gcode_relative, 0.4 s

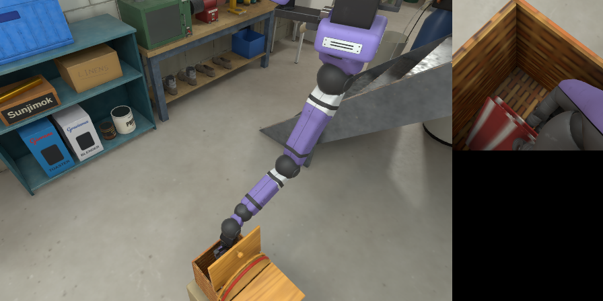R 136 488 520, -57 35 -74, 75 -13 -64, 5, tips 18 38 120, 20 60 122, 2 57 123, -13 55 120, -28 56 107. Base. Camera -84 903 1714, 34 -62 -71, -88 -48 0

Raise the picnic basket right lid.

G91 G1 X0.0 Y0.5 Z-17.6 A0.0 B0.0 C0.0 S0.0
M100 (thumb) -0.6 0.0 -1.0
M100 (ring) -0.1 1.4 0.0
